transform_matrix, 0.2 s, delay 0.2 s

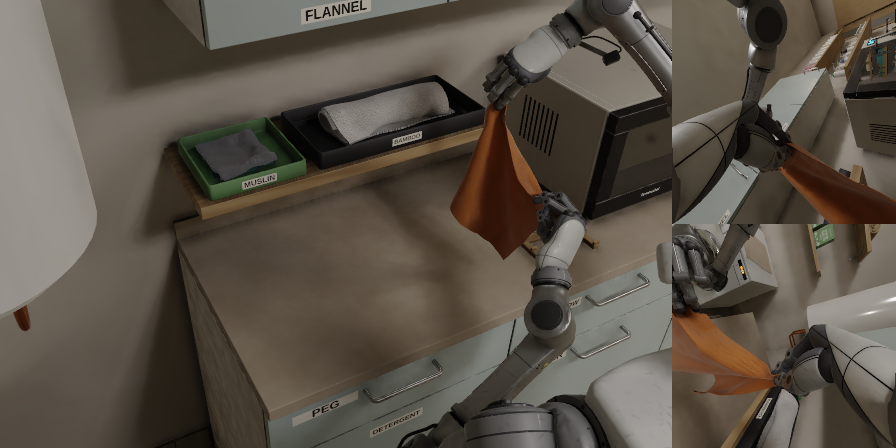R 730 -11 405, 44 35 -83, -55 83 7, 0, tips 18 48 134, 27 55 136, 7 53 137, -12 51 132. L 580 -47 262, 100 6 5, 0 66 -76, 0, tips 20 -55 130, 26 -62 137, 6 -53 133, -11 -46 60. Base. Camera -330 543 996, 78 -18 -61, -23 -97 -1
right matrix: -0.713 -0.550 0.435 0.730 -0.427 0.833 0.352 -0.011 -0.556 0.065 -0.829 0.405; gripper: 0.000; thumb: 0.018 0.048 0.134; index: 0.027 0.055 0.136; middle: 0.007 0.053 0.137; ring: -0.012 0.051 0.132
left matrix: 0.083 -0.002 0.997 0.580 -0.753 0.655 0.064 -0.047 -0.653 -0.755 0.053 0.262; gripper: 0.000; thumb: 0.020 -0.055 0.130; index: 0.026 -0.062 0.137; middle: 0.006 -0.053 0.133; ring: -0.011 -0.046 0.060
base: 0.000 0.000 0.000

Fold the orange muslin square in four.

right matrix: -0.778 -0.464 0.424 0.748 -0.361 0.882 0.304 0.003 -0.515 0.084 -0.853 0.377; thumb: 0.023 0.084 0.113; index: 0.018 0.029 0.123; middle: 0.005 0.039 0.128; ring: -0.012 0.052 0.132
left matrix: 0.036 -0.167 0.985 0.578 -0.661 0.736 0.149 -0.038 -0.750 -0.656 -0.084 0.260; thumb: 0.022 -0.080 0.115; index: 0.021 -0.038 0.126; middle: 0.005 -0.040 0.125
